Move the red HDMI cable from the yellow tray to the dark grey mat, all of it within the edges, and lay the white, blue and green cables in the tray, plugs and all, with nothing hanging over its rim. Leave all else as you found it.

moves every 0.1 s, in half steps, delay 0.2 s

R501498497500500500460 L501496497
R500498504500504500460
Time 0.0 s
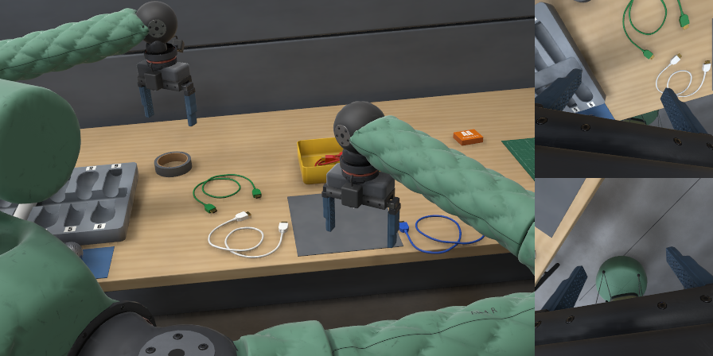C529 R534677506500600500586500449110e604639402 L439652592500600500586500449110e319615557

R500498519500508500460
R495502543500516500460
R493504567500526500461
R493506586502534499500 L499498498
R492506596502538499500
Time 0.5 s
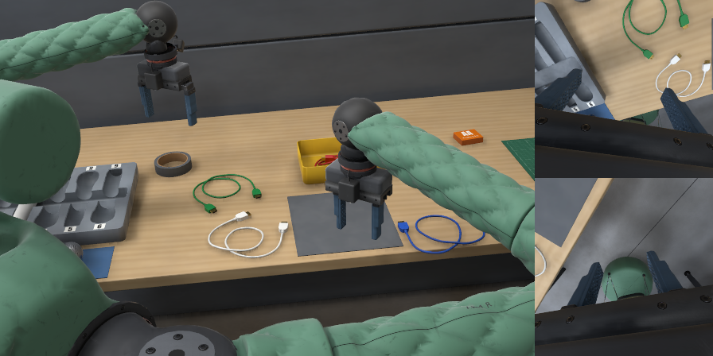C529 R534678512500600499581500441051e603639407 L439652592500600500586500449110e319615557

R491508598502540499500e464504591
R493508597502540499500e462502588
R493506597502538499500e457506588
R493506595503538501500e455508585
R493506597503540501500e453508581
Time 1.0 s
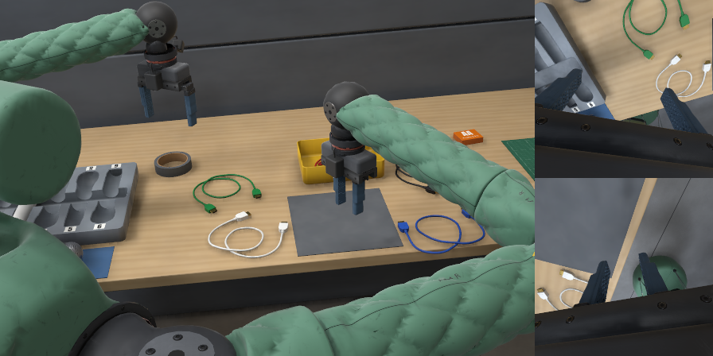C529 R532681539500600499555499417041e595640428 L439652592500600500586500449110e319615557

R494506599502540499500e446510586 L502498496
R494506599502540499500e441506589
R491508598503540501500e440506582
R493508597503538501500e435504583
R491506598502540499500
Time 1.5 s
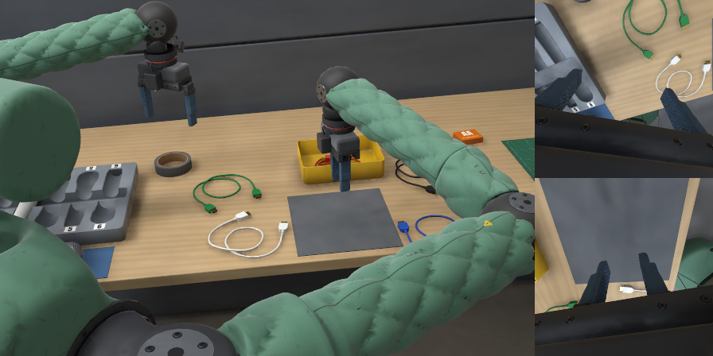C529 R530683566500600499522499402041e583640449 L439652592500600500586500449110e319614557

R493508597502540499500
R494506599502540499500
R495506596502538499500
R493506597503538498500
R492506593503538498500
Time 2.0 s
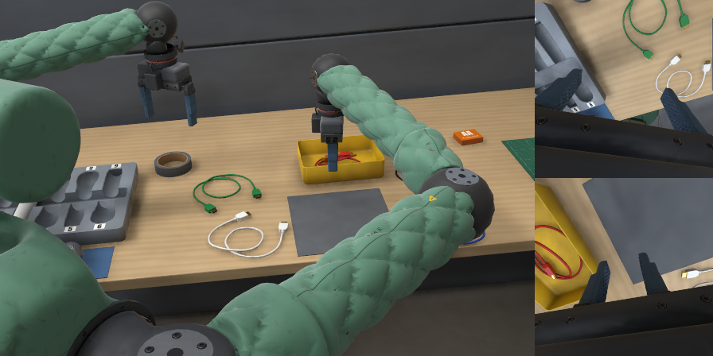C529 R528686593499600499485499401041e566640469 L439652592500600500586500449110e319615557

R492506588502536499500e375492584
R494504571502530499500e381492573
R497500546503520498500e406498554
R501498521503510498500e438498532
Re459500522
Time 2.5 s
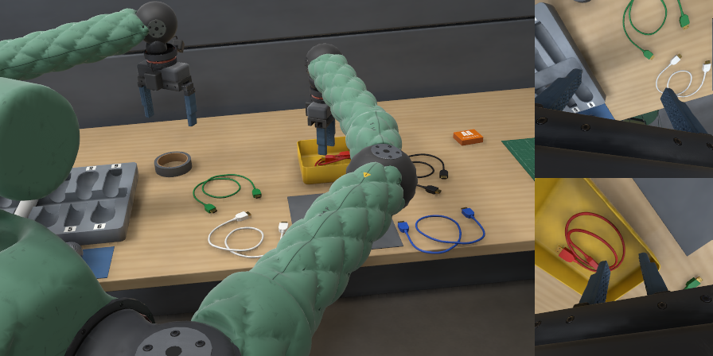C529 R526688616500600499456499410041e540638488 L439652592500600500586500449110e319614557

hold
R501498497
R501498497
hold
R500504493
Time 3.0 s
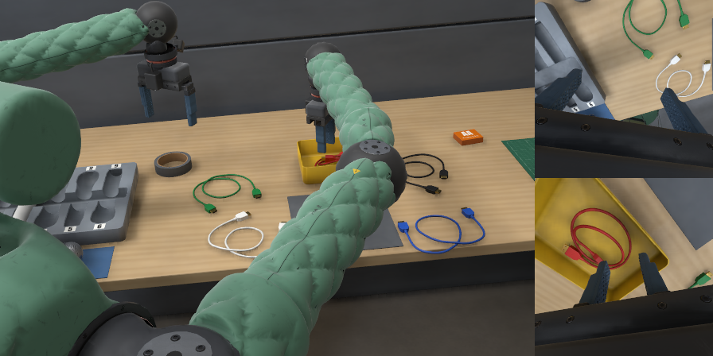C529 R526688618500600500453500411041e536636490 L439652592500600500586500449110e319615557

R499514491
R499534491
R498554492
R498562492
R499554494
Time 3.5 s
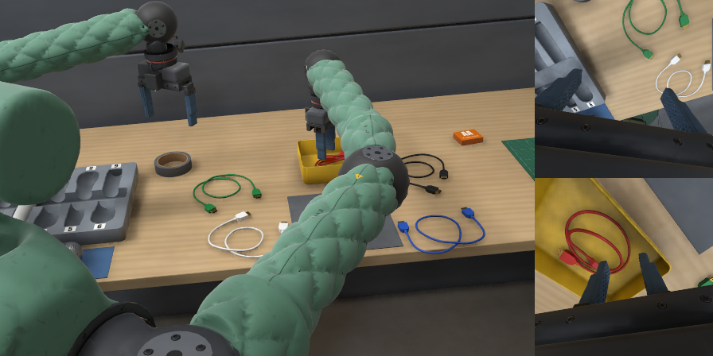C529 R526696617500600500453500412041e537641489 L439652592500600500586500449110e319615557

R500538496
R499518498
R500506496
hold
hold
